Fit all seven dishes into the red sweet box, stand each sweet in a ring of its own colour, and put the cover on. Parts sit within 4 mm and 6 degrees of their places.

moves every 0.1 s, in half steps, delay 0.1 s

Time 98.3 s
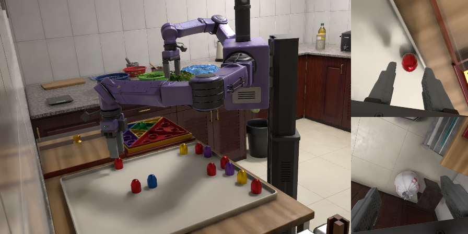C518 R490581662500600500450500414094e557524713 L442614500500600500520500598042e518556464

L497524500
L499532502
L500532500
L500530500500502500500
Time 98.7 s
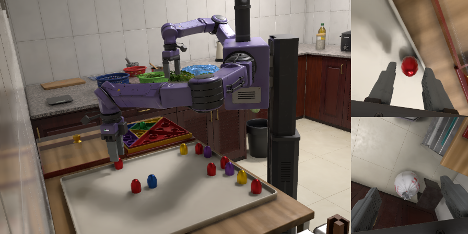C518 R490581662500600500450500414094e557524713 L442618500500600500520500598042e518557464

L500524500
L500518500
hold
hold
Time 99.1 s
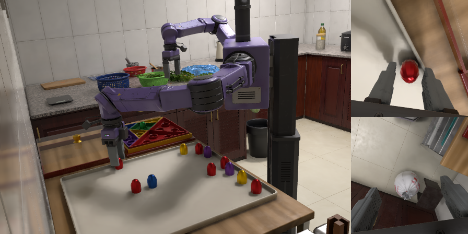C518 R490581662500600500450500414094e557524713 L442622500500600500521500598042e517558464

hold
L500500500500500500483
hold
hold
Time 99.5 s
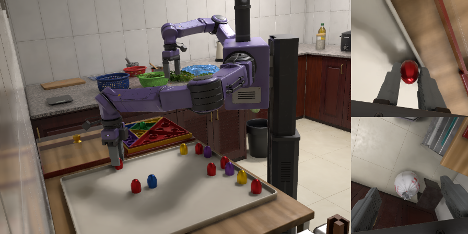C518 R490581662500600500450500414094e557524713 L442622500500600500521500598029e517558464

hold
L500498500
L500488500
L502474504
L506452515
L514436534
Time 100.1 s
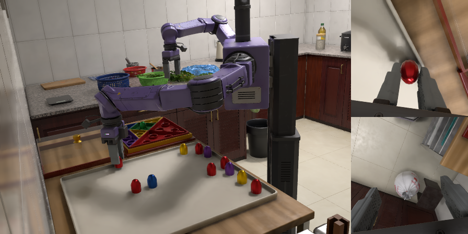C518 R490581662500600500450500414094e557524713 L442620500500600500521500598029e517558464

L526426561
L537426588
L547438611e477488513
L553456623e470490519
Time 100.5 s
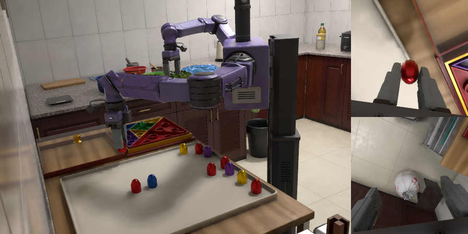C518 R490581662500600500450500414094e557524713 L446608510500600500521500598029e517555464

L555476630e462492526
L557490634e455492531
L557496634e448492540
L557498634e444494545
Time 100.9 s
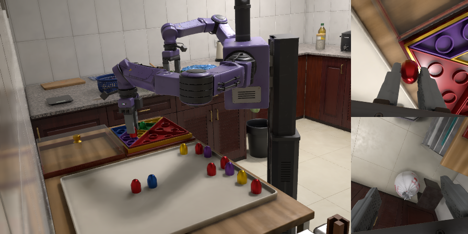C518 R490582662500600500450500414094e557524713 L454604531500600500521500598029e511553468

L558500633500500500500
L558500633
L558500633
L557500634e433484585
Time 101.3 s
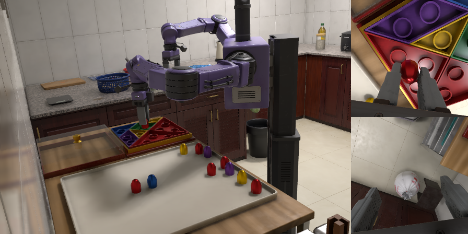C518 R490581662500600500450500414094e557524713 L463604552500600499521501598029e501552476

L557502634e435488592
L555504633e439488600
L555512627e446492600
L551524619e453502605
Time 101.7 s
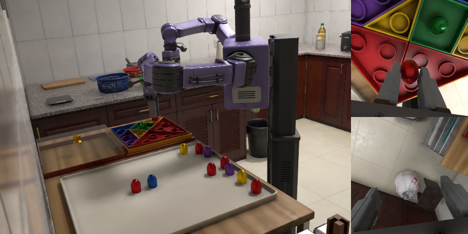C518 R490582662500600500450500414094e557524713 L471605574500600499521501598029e491549490

L545534602e462512593
L536542580
L525538553
L514532531
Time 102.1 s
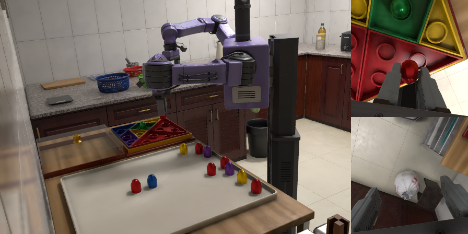C518 R490581662500600500450500414094e557524713 L478610590500600499521501598029e484550505

L506520515
hold
hold
hold
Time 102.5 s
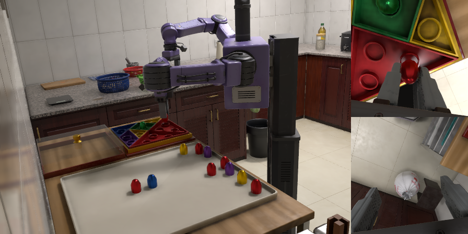C518 R490582662500600500450500414094e557524713 L479613593500600500521500598029e482552509

hold
L498506499
L497512498
L497520498
L498526499
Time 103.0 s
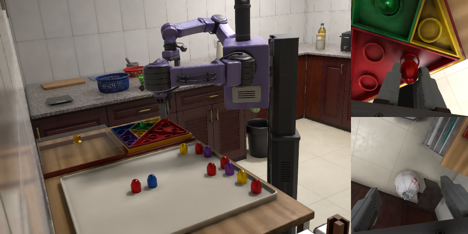C518 R490581662500600500450500414094e557524713 L479614593500600500521500598029e482552509

L498526499
L500522500
L500516500
L500510500
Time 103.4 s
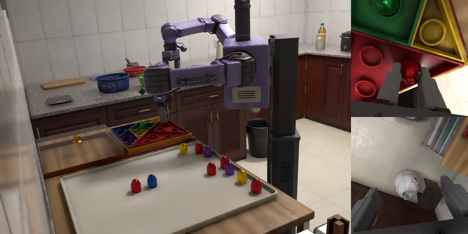C518 R490581662500600500450500414094e557524713 L479618592500600500521500598029e482554509

L500506500
L500504500500500500510
L500502500500500500508
hold
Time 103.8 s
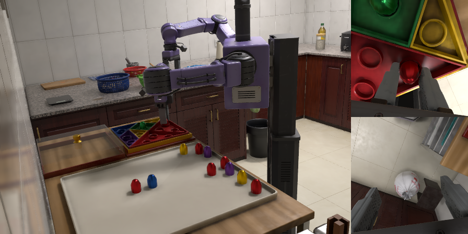C518 R490581662500600500450500414094e557524713 L479619592500600500521500598039e482555509

hold
L500498500
L500488500
L500478500e500496500
L501464498
L501456493
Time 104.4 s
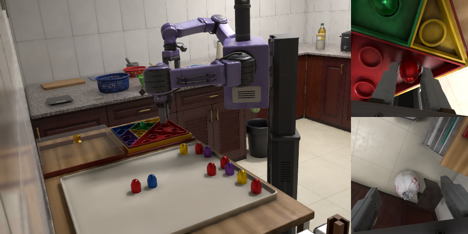C518 R490581662500600500450500414094e557524713 L479618593500600500521500598037e482554509

L499458476500498500500
L497468452500494500500
L496480418500492500500e529492418
L496490389500490500500e544498392
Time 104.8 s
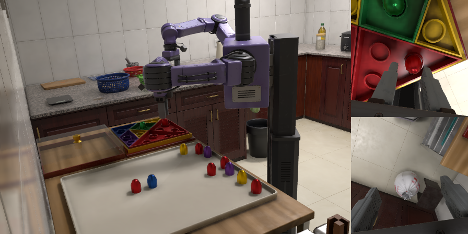C518 R490582662500600500450500414094e557523713 L479612590500600500520500598037e483551506

L495496368500488500500e560506379
L492498359498488499505e574508370
L493500354498488499500e589510371
L493500351498488499500e601514379
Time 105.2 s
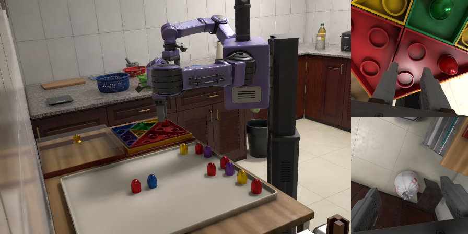C518 R490581662500600500450500414094e557524713 L478610571500600500514500599042e492552488

L493500351498488499500
L494500350498486499500
L494502350498486499500
L494502350498486499500
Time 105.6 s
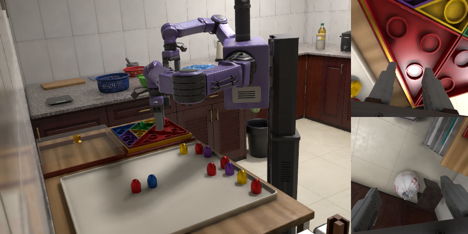C518 R490581662500600500450500414094e557524713 L477610547500600500507500600042e509554469

L493500351500488500500
L493500351499488502500
L494500350497488500500
L494502350497486500500
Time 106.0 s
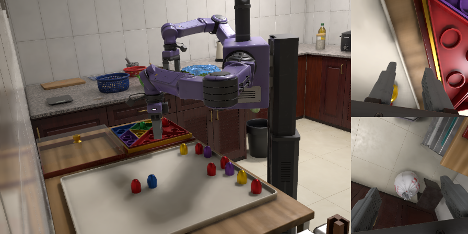C518 R490581662500600500450500414094e557524713 L476610524500600501500499600042e530555459

L494500350498486499500
L493500351500486500500
L494500350500488500500e577504492
L493502351498488499500
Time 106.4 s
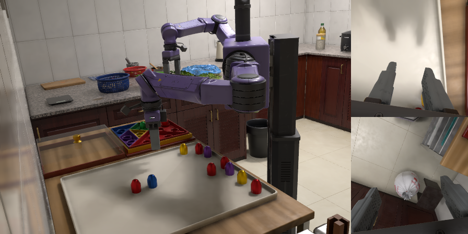C518 R490581662500600500450500414094e557524713 L475610500500600500492500600042e546557455

L494502355498488499500
L493504364497488500500
L494510385499490502500
L495514409499492502500
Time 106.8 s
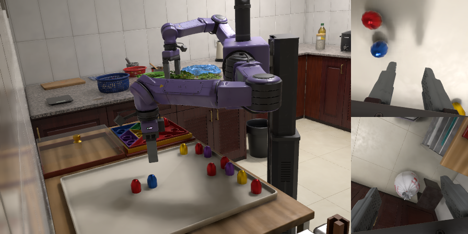C518 R490581662500600500450500414094e557524713 L474611477500600501485499599042e555558455

L497516439
L499516463
hold
hold
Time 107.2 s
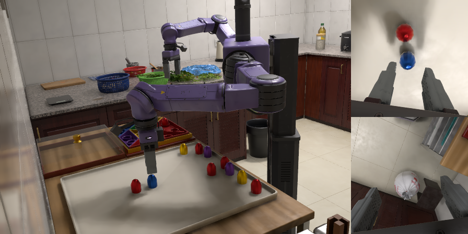C518 R490581662500600500450500414094e557524713 L474613465500600500482500598042e557559455

hold
hold
L499506502
L499514502500498500500
L498524503
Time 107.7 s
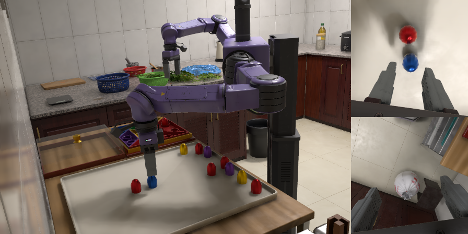C518 R490581662500600500450500414094e557524713 L474614464500600500482500598042e557559455

L499532502
L499532502
L502530501
L500522500
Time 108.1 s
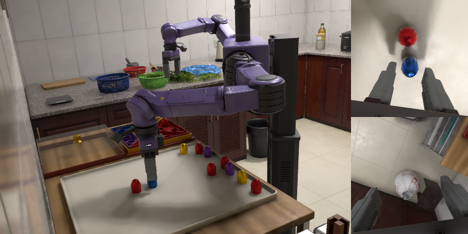C518 R490581662500600500450500414094e557524713 L474618464500600500481500598042e557559455

L500516500
L500510500
hold
hold
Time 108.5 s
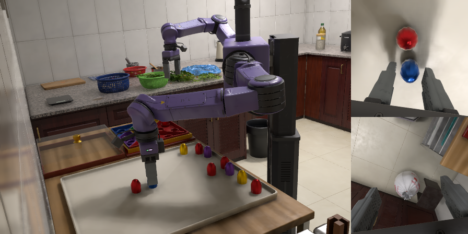C518 R490581662500600500450500414094e557524713 L474622464500600500481500598042e557559455

L500500500500500500483
hold
hold
hold
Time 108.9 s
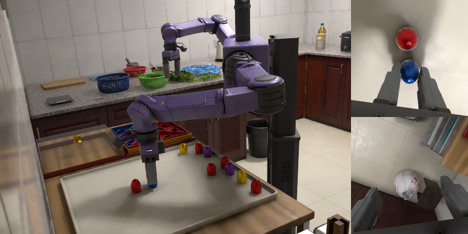C518 R490581662500600500450500414094e557524713 L474622464500600500481500598029e557559455

L500498503
L498490506
L496478515
L488460534
L481444556
L471434582
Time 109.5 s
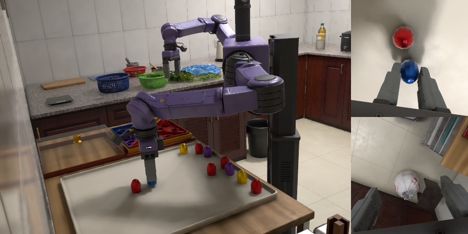C518 R490581662500600500450500414094e557524713 L473619466500600500481500598029e556559455

L465430600
L459436613
L459446620
L459466623
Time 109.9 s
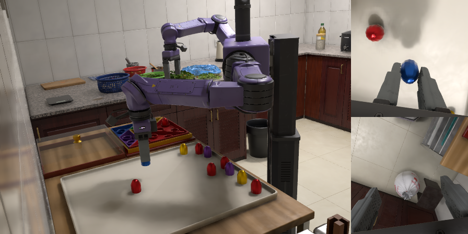C518 R490581662500600500450500414094e557524713 L468608480500600500481500598029e548557455

L458482625
L458492625
L458498625
L456500623
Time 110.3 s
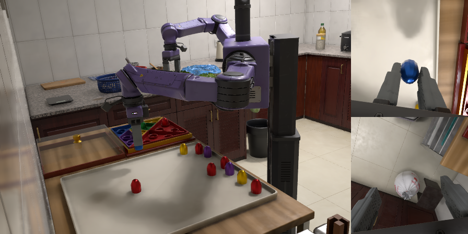C518 R490581662500600500450500414094e557524713 L460604500500600500481500598029e533555458

L457500622500500500500
L457498622e399492557
L458500625
L458500625
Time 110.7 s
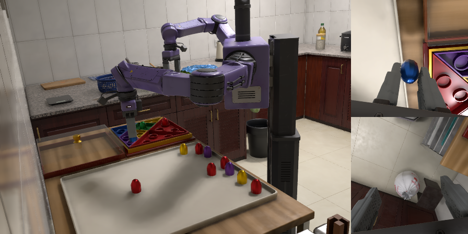C518 R490581662500600500450500414094e557524713 L453604519501600499481501598029e516553465

L458500625
L457500622
L457500622
L456500623e427494595
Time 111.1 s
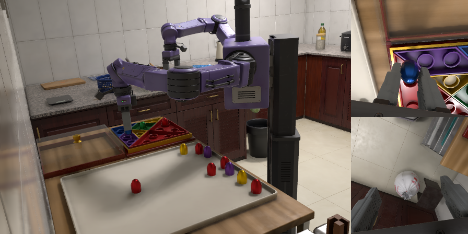C518 R490581662500600500450500414094e557524713 L446604539501600499481501598029e501551477

L456500623e432496602
L456502623e439504603
L457506622
L461518614
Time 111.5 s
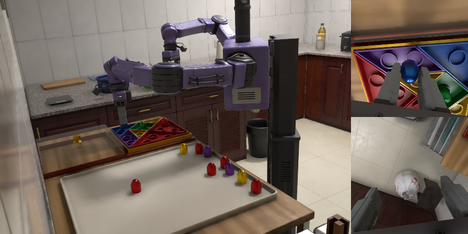C518 R490581662500600500450500414094e557524713 L439604559501600499481501598029e489550492

L465530602
L471536585
L478540564
L483536540
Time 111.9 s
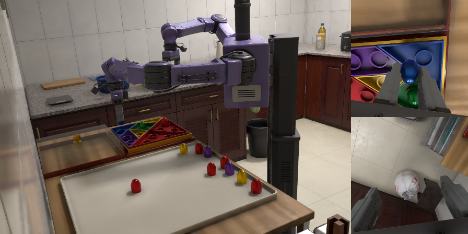C518 R490582662500600500450500414094e557523713 L433608576501600499481501598029e482551509

L490528523
hold
L498508503
hold
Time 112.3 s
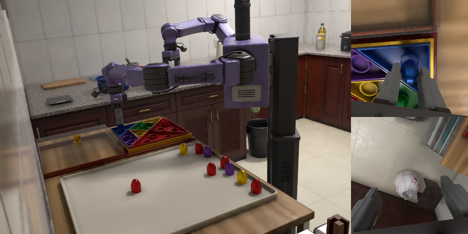C518 R490582662500600500450500414094e557523713 L431613581500600500481500598029e481553515

hold
hold
L503506500
L504512498
L504520498
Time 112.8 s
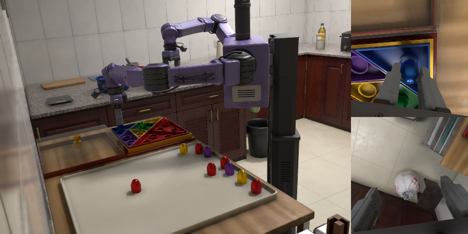C518 R490581662500600500450500414094e557523713 L431614582500600500481500598029e481554515

L503526500
L501526498
L501524498
L500518500
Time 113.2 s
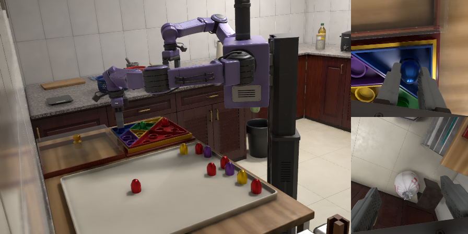C518 R490581662500600500450500414094e557523713 L431617581500600500481500598029e481555514

L500512500
hold
L500502500500500500510
L500500500500500500508
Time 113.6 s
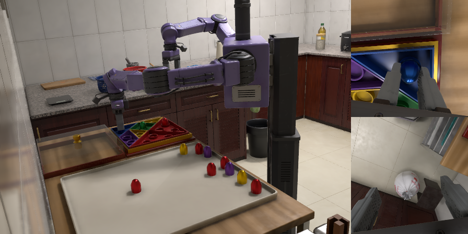C518 R490581662500600500450500414094e557523713 L431619581500600500481500598033e481556515

L500498500
L500490500
L501476498
L502460497
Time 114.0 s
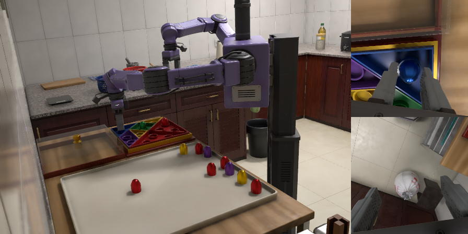C518 R490582662500600500450500414094e557523713 L431619581500600500481500598037e481556515

L503450492e503480487
L507450475e505482474
L510458452500498500500
L516474418500494500500
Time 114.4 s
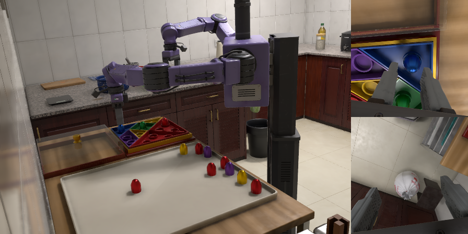C518 R490582662500600500450500414094e557523713 L432611579500600500481500598037e481553513

L524486392500492500500
L530494371500492500500e544496387
L535498362500492500505e553502384
L535500359500492497500e563508384
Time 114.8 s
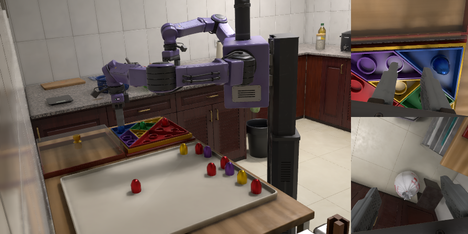C518 R490582662500600500450500414094e557523713 L435609563499600500477500597037e486551499

Re500498500 L533500358500492497500e571506391
L534502356500492497500e578504398
L534504356498492499500e582510406
L536500358500490500500
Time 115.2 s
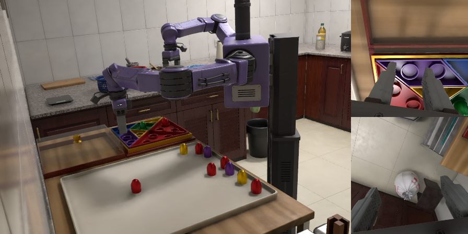C518 R490582662500600500450500414094e557523713 L442609537500600500473500596042e500552477

L536500358500490500500
L534502356498490499500
L534502356498492499500
L533502358498492499500
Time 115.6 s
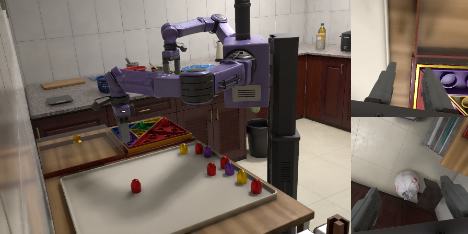C518 R490581662500600500450500414094e557523713 L447609518500600500468499595042e512553467

L533500358500492500500
L535500359500492500500
L535500359500492500500
L535500359498492499500
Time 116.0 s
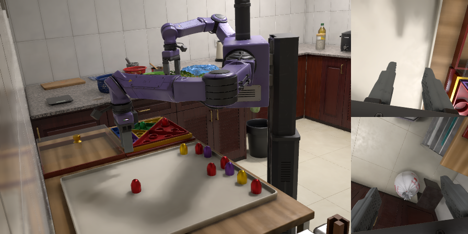C518 R490581662500600500450500414094e557523713 L452609495499600501464499593042e527554460

L535502359498492499500
L531504364498490499500
L529508373
L526516393500492500500
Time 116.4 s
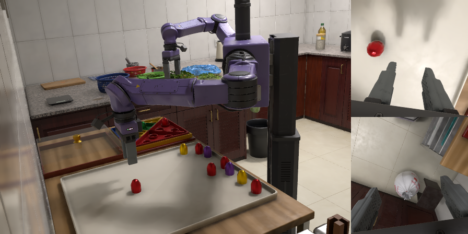C518 R490581662500600500450500414094e557523713 L458609470500600500459499591042e541555456

L521524415
L515526443
L509522466
hold
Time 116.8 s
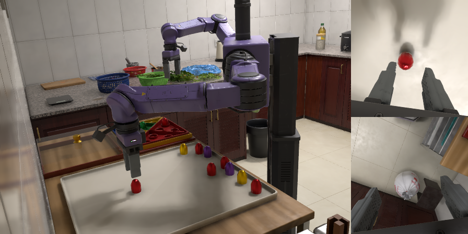C518 R490581662500600500450500414094e557523713 L461613460500600501457499590042e545556455

hold
hold
L500502500
hold
hold
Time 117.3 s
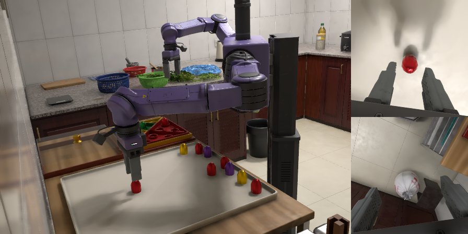C518 R490581662500600500450500414094e557523713 L462614458500600501457499590042e546556455

L500506503500498500500
L500512503
L502522504498498499500
L502530501
